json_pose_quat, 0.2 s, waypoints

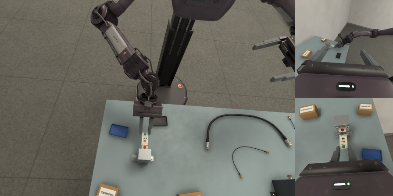R 633 -215 923, 67 0 -74, 0 -100 0, 24. L 493 124 1227, 17 -94 -30, -97 -21 9, 110. Camera 834 -266 1542, -50 8 -86, -3 99 10
{"right": {"position": [0.633, -0.215, 0.923], "rotation": [0.001, -0.934, 0.000, -0.358], "gripper": 0.024}, "left": {"position": [0.493, 0.124, 1.227], "rotation": [0.401, 0.642, -0.485, 0.437], "gripper": 0.110}}

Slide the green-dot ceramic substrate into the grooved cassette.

{"right": {"position": [0.642, -0.215, 0.917], "gripper": 0.020}}
